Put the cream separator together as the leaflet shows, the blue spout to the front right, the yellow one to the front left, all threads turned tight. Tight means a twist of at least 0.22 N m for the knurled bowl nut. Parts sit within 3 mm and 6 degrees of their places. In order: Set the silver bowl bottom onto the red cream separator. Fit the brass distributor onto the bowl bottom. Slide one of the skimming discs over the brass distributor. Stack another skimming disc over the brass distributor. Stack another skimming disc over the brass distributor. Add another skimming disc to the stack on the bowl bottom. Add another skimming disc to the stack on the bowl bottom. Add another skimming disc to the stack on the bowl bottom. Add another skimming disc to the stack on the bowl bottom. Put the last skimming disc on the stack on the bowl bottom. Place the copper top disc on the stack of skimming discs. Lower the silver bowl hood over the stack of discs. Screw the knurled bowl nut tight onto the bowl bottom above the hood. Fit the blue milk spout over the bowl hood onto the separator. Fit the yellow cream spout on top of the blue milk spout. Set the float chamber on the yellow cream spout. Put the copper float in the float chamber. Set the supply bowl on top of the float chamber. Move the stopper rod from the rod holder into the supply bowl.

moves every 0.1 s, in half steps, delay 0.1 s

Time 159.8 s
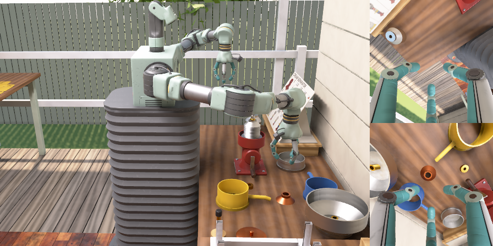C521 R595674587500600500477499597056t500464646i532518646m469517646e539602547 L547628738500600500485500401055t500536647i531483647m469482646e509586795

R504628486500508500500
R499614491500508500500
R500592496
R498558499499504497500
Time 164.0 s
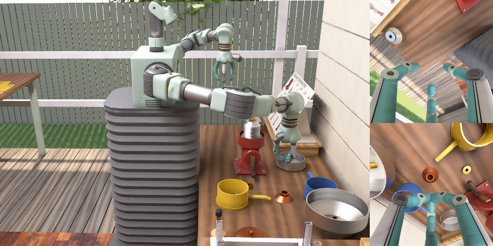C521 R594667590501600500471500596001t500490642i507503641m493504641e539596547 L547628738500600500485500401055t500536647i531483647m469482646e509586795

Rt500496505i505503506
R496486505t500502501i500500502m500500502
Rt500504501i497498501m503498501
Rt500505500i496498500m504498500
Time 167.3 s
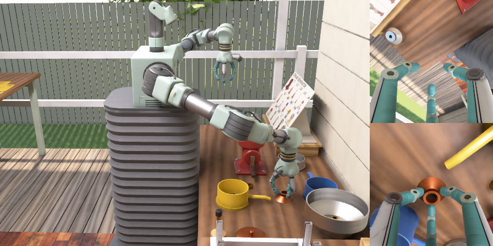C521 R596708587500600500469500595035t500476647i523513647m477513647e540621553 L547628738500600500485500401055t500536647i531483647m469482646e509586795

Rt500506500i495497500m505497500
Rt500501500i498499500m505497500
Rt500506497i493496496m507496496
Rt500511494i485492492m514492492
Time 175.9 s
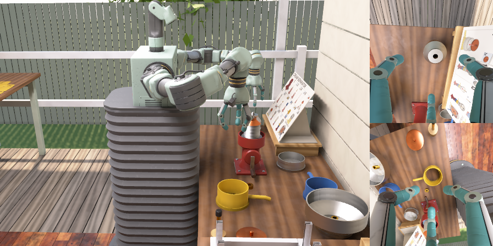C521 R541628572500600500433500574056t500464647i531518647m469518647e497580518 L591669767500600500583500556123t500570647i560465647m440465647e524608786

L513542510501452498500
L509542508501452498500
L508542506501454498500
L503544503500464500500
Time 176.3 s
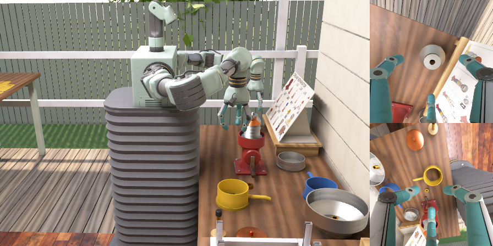C521 R541628572500600500433500574056t500464647i531518647m469518647e497580518 L594676768500600500564500577123t500570647i560465647m440465647e525613784

L501542503500474500500
L499528502500486500500
hold
L498500499
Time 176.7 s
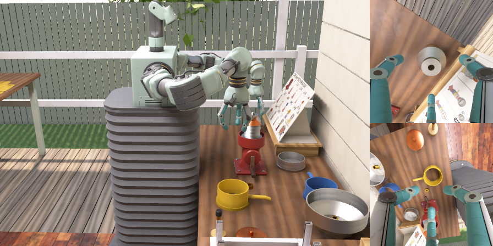C521 R542628572500600500433500574056t500464647i531518647m469518647e497580518 L594682769500600500554500584123t500570647i560465647m440465647e525616783

hold
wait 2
L496518500t500495500i497502500m503502500
L494542499m504502500
L494570499i496502500m504502500
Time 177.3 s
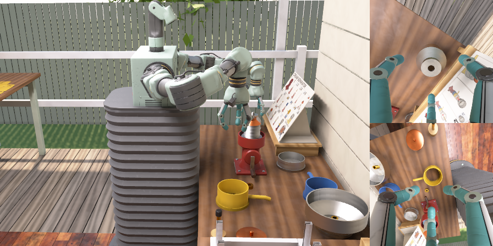C521 R541628572500600500433500574056t500464647i531518647m469518647e497580518 L594685769500600500554500584118t500566647i558466647m442467647e525618783

L496582500t500498500i496502500m504502500
L496578500i496502500m504502500
L498564499t500498500i496502500m504502500
L498538499t500498500i496502500m504502500
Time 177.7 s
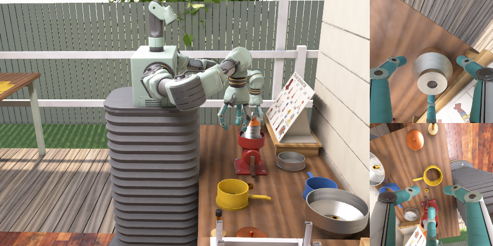C521 R542628572500600500433500574056t500464647i531518647m469518647e497580518 L594698769499600500554500584110t500564647i554468647m446469647e526624780

Lt500497500i496503500m504502500
Lt500497500i496503500m504503500
Lt500497500i496503500m504503500
Lt500497500i496502500m504503500
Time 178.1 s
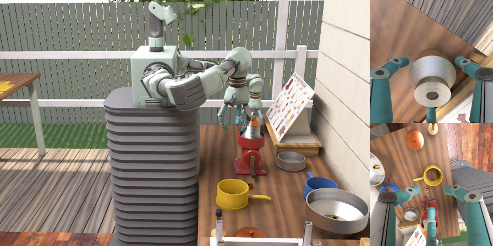C521 R541628572500600500433500574056t500464647i531518647m469518647e497580518 L594701769500600500554500584100t500561647i550471647m450472647e526625780

Lt500496500i496502500m504502500
Lt500496500i496502500m505502500
Lt500496500i496502500m505502500
Lt500496500i496503500m504502500
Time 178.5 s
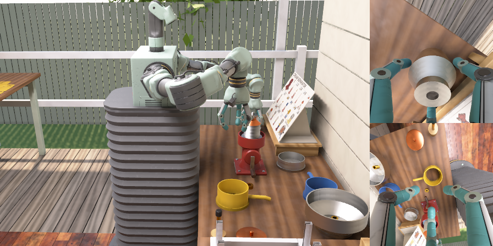C521 R542628572500600500433500574056t500464647i531518647m469518647e497580518 L594701769500600500554500584090t500556647i545474647m455474647e526625780

Lt500496500i496503500m504503500
Li500501500m504503500
Lt500496500m500501500
Lt500492499i488506498m511506498
Lt500482498i475514495m523513495
L497486501t500474495i466519489m533519489
L498468499i468519490
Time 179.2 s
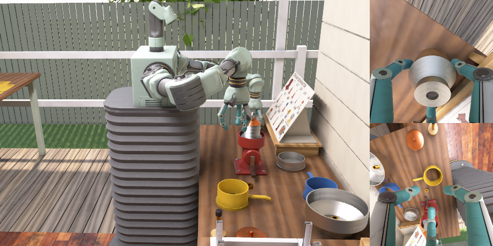C521 R542628572500600500433500574056t500464647i531518647m469518647e497580518 L594701769500600500554500584083t500552647i542476646m458476646e526625780

L498438499m532518490
L496408494
L494380489
L493366480
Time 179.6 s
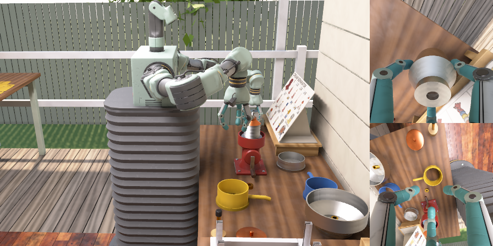C521 R542628572500600500433500574056t500464647i531518647m469518647e497580518 L594691769500600500554500584082t500551647i542476646m458476646e525619783

L492362468
L489364459
L488370447
L486376435
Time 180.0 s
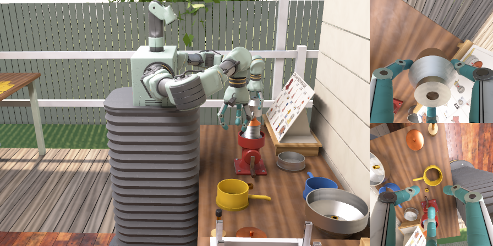C521 R541628572500600500433500574056t500464647i531518647m469518647e497580518 L592668763500600500554500584082t500551647i542476646m459476646e525608785

L483384423
L481392412
L478400404
L478410395
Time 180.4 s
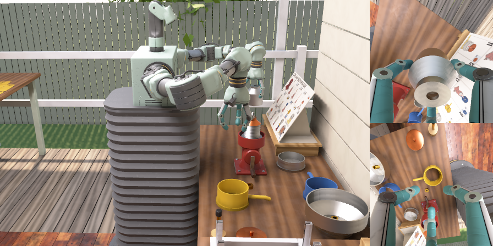C521 R542628572500600500433500574056t500464647i531518647m469518647e497580518 L590649750500600500554500584082t500551647i542476646m459476646e529600783

L476418388
L474428382m532517490
L474438378
L474446373
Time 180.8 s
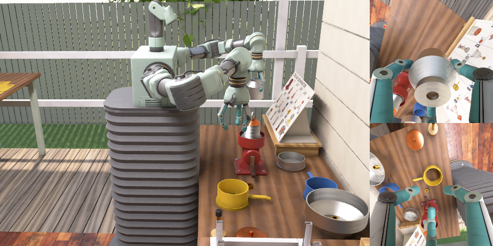C521 R542628572500600500433500574056t500464647i531518647m469518647e497580518 L586636731500600501554500584082t500551647i542476646m459476646e537595776

L473452371e557470433
L473458371
L471466370
L471470368
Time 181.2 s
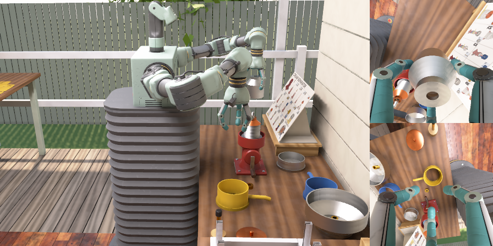C521 R542628572500600500433500574056t500464647i531518647m469518647e497581518 L582629709500600501554500584082t500551647i542476646m459476646e547590764

L472476366e554478404
Re504492502 L472480366e550482398
L472484366
L471486368
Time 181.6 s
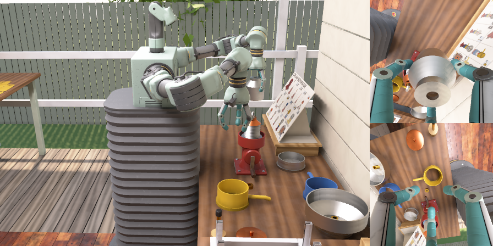C521 R542628572500600500433500574056t500464647i531518647m469518647e497580518 L578626686500600501554500584082t500551647i542476646m459476646e556587747

L471492368
L471498370
L475504385
L479514413
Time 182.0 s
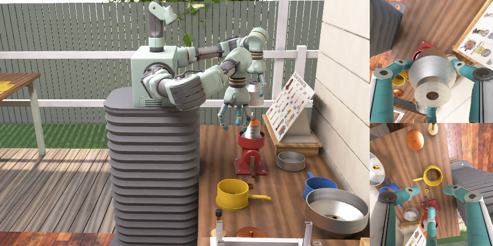C521 R542628572500600500433500574056t500464647i531518647m469518647e497580518 L573625663500600501554500584082t500551647i542476646m459476646e562587727

L486518446e507508453
L491512476
R498496506
hold
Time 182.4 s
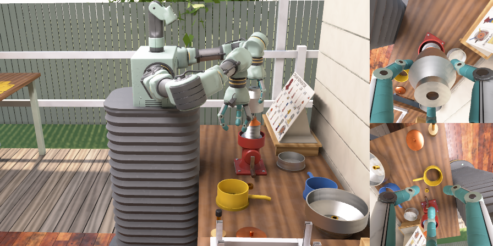C521 R542628572500600500433500574056t500464647i531518647m469518647e497580519 L571628654500600501554500584082t500551647i542476646m459476646e562588721

L497496501
hold
hold
L497516501
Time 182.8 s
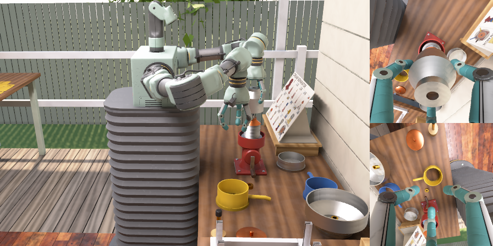C521 R542628572500600500433500574056t500464647i531518647m469518647e497580518 L571628654500600500554500584082t500551647i542476646m459476646e563588721

L497536503i468518490m533516490
L497558503
L497570503
L497578503
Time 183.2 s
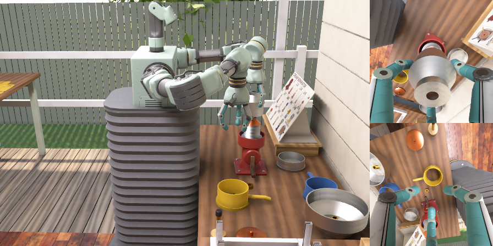C521 R542628572500600500433500574056t500464647i531518647m469518647e497580519 L571635653500600500554500584082t500551646i542476646m459476646e563594721

L497580503
L497572501
L497564501
L497554501
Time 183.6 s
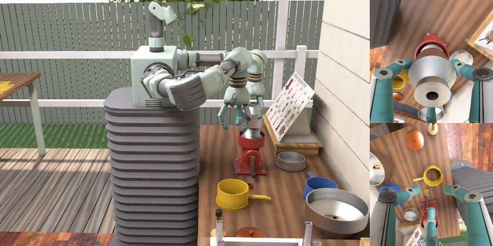C521 R542628572500600500433500574056t500464647i531518647m469518647e497580518 L571649653500600500554500584082t500551646i542476646m459476646e562604722

L497544503
L497526503
hold
hold
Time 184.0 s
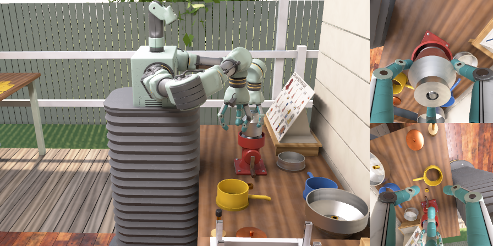C521 R542628572500600500433500574056t500464647i531518647m469518647e497580518 L571656653500600500554500584082t500551646i542476646m459476646e562608722

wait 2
L499498502
L499502502
L499506502
L499508502
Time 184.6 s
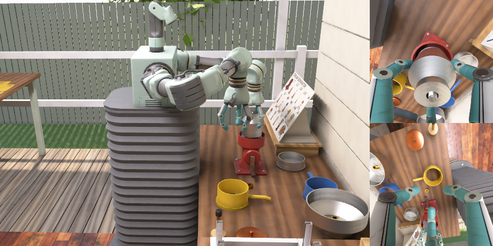C521 R542628572500600500433500574056t500464647i531518647m469518647e497580518 L571657653500600500554500584082t500551646i542476646m459476646e562609722

L499510502
L497510501
L497510501
hold
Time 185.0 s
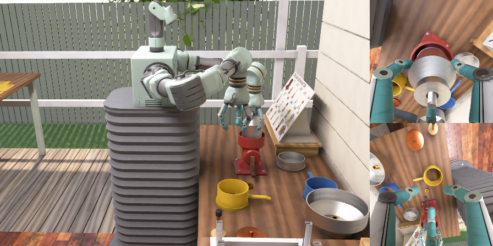C521 R542628572500600500433500574056t500464647i531518647m469518647e497580518 L571659653500600500554500584082t500551646i542476646m459476646e562610722

L497496503
hold
Lt500476496i467517490
hold
hold
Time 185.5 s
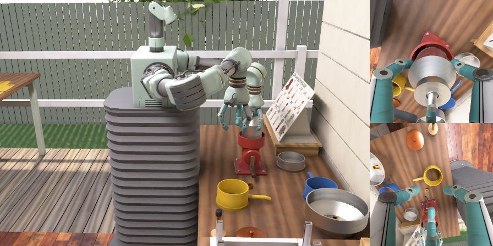C521 R542628572500600500433500574056t500464647i531518647m469518647e497580519 L571659653500600500554500584082t500551646i542475646m459476646e562610722

hold
R506518518500490500500t500502500i498499500m501499500 L499494502t500480497i472515493m528515493
R516540533500478500500t500504499i495497499m505497499 L499496502t500491499i488506498m512506498
R527566553500466500500t500502500i498499500m501499500 L499494502t500501500i501500500m500499500
R535582565500458500500 L499490502t500502500i502499500m499499500
